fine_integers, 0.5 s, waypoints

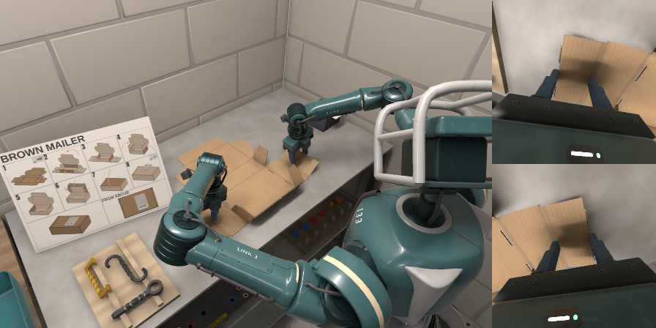R 515 -213 38, 1 -22 -98, 2 -98 22, 57. L 495 229 38, -1 20 -98, 5 -98 -20, 57. Base. Camera -59 533 825, 57 -48 -67, -65 -76 0
51490,-21334,3829,29237,367,159,5703,49513,22863,3753,-29392,-787,14,5687,0,0,0

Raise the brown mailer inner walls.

51388,-20376,4636,28167,408,167,5356,49551,21943,4505,-28188,-705,93,5364,3,-2,0
